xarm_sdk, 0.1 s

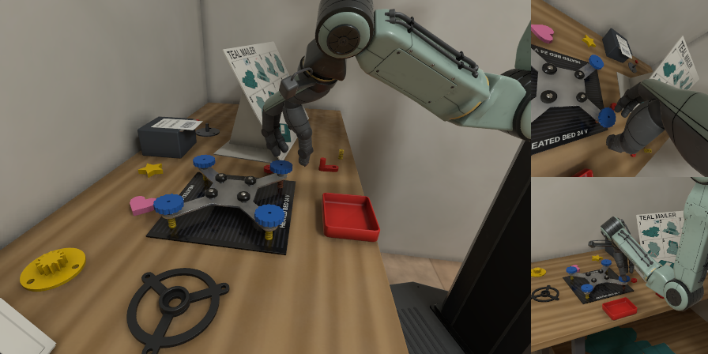R 466 -134 90, -20 -7 -98, 45 -89 -3, 51, tips 19 21 149, 31 91 150, 9 91 150, -13 49 79. Camera 611 375 317, -16 -86 -48, -99 17 2
arm.set_servo_cartesian([466.3, -134.4, 89.9, -178.2, 12.3, 27.4])
arm.set_gripper_position(378)
arm.move_thumb(19.4, 20.8, 148.9)
arm.move_index(30.6, 91.3, 149.9)
arm.move_middle(8.6, 91.0, 149.7)
arm.move_ring(-13.4, 48.8, 79.5)

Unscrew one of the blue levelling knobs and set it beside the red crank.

arm.set_servo_cartesian([476.1, -138.8, 88.5, -180.5, 6.0, 8.5])
arm.set_gripper_position(376)
arm.move_thumb(19.4, 20.5, 148.9)
arm.move_index(31.1, 91.9, 149.7)
arm.move_ring(-13.5, 49.1, 78.9)
